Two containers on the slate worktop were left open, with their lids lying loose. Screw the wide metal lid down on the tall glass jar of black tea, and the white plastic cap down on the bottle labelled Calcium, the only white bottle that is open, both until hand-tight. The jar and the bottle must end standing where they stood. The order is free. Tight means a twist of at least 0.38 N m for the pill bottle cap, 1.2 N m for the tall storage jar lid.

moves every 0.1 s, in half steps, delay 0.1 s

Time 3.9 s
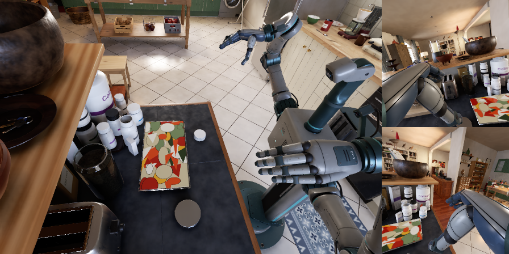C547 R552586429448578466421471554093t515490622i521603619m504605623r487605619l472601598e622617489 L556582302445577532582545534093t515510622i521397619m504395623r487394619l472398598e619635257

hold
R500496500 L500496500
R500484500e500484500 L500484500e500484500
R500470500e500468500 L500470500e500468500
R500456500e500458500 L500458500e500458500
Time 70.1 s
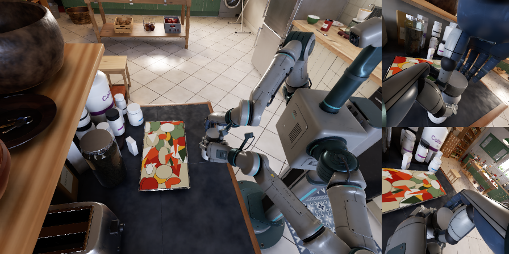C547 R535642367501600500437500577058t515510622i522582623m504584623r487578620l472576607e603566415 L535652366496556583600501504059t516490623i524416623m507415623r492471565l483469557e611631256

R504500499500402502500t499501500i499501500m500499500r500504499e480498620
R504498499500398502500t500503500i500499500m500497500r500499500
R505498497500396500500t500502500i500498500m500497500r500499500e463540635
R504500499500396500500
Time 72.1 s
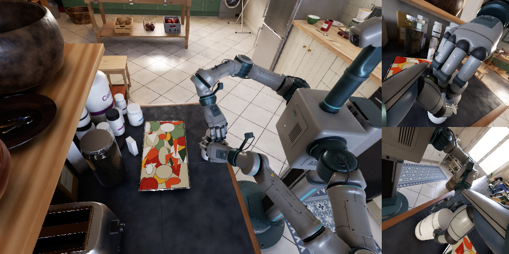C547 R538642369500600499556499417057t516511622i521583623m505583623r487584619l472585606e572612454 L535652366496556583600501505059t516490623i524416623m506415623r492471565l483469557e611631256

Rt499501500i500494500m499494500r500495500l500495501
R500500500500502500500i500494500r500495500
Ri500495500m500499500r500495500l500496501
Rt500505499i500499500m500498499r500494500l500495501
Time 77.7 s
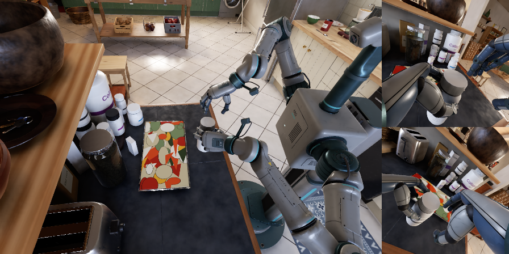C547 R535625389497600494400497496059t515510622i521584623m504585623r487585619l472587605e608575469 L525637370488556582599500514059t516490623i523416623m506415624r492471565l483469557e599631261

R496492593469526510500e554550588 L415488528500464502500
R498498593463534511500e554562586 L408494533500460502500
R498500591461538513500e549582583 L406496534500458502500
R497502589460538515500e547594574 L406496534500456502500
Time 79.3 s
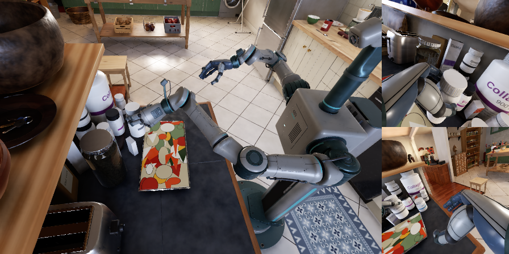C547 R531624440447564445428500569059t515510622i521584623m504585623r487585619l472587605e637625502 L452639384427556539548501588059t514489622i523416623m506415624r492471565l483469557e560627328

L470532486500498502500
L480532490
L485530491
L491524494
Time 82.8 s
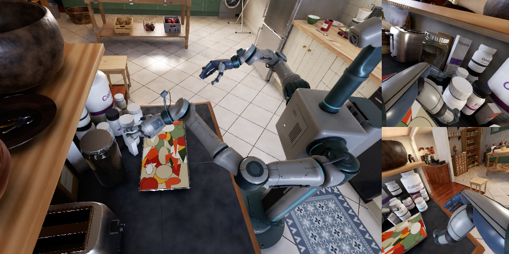C547 R532624440447564445428500569059t515510622i521584623m504585623r487585619l472587605e638625502 L457643376426555538547501588082t515501622i523405622m506403623r491469577l481468569e561631314

L578452458500500498500e516500428
L582458457e519510434
L586462456e524536440
L579468459e523552458
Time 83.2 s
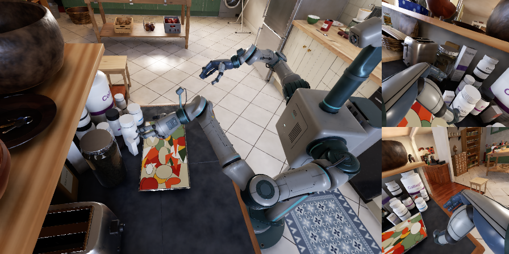C547 R532623440447564445428500569059t515510622i521584623m504585623r487585619l472587605e638625502 L474633367426556539547501588082t515501622i523405622m506403623r491468578l481468570e565634299

L569472463e520552473
L548480473e513538486
L530488483e507524495
L514494493e504514499
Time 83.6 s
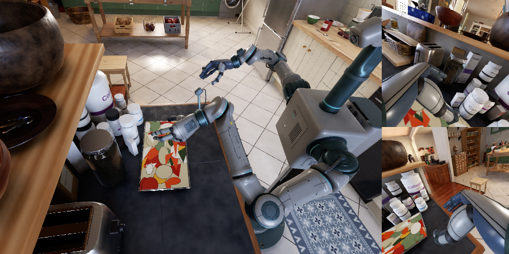C547 R532624440447564445428500569059t515510622i521584623m504585623r487585619l472587605e638625502 L487628360427556539547501588082t515501622i523405622m506403623r491468578l481468570e568643295

hold
hold
hold
hold
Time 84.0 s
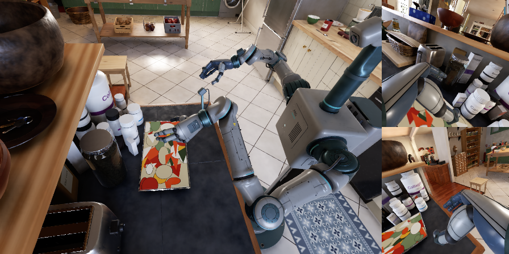C547 R532624440447564445428500569059t515510622i521584623m504585623r487585619l472587605e638625502 L488627359427556538547501588082t515501622i523405622m506403623r491468578l481468570e568643295

hold
hold
hold
hold
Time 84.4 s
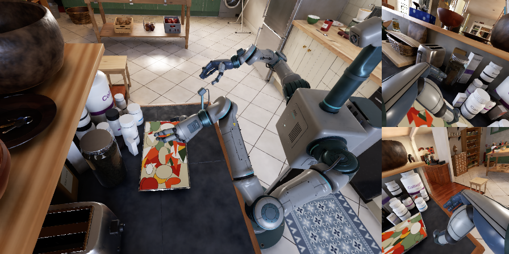C547 R532624440447564445428500569059t515510622i521584623m504585623r487585619l472587605e638625502 L488627359427556538547501588082t515501622i523405622m506403623r491468578l481468570e568643295

hold
hold
hold
hold
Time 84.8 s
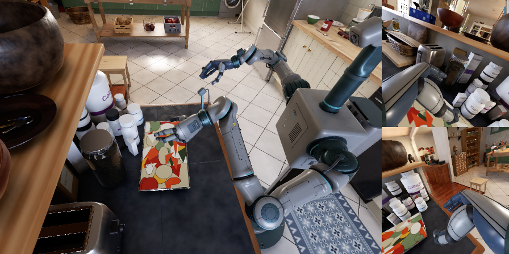C547 R532624440447564445428500569059t515510622i521584623m504585623r487585619l472587605e638625502 L488627359427556538547501588082t515501622i523405622m506403623r491468578l481468570e568643295

done
